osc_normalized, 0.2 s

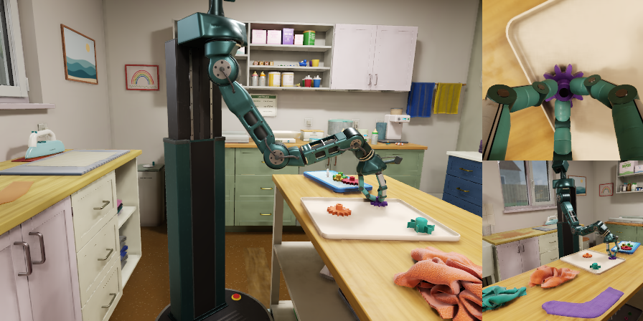R 458 402 34, 27 13 -95, -5 -99 -15, 14, tips 0 -15 151, 15 9 151, -11 7 149. Base. Camera 899 -633 351, -75 64 -19, 65 76 2

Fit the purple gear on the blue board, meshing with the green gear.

[-0.014, 0.005, 0.002, 0.000, 0.000, 0.000, 1.00, 0.000, -0.022, 0.017, 0.024, 0.012, 0.030, -0.023, 0.012, 0.024, 0.000, 0.000, 0.000]
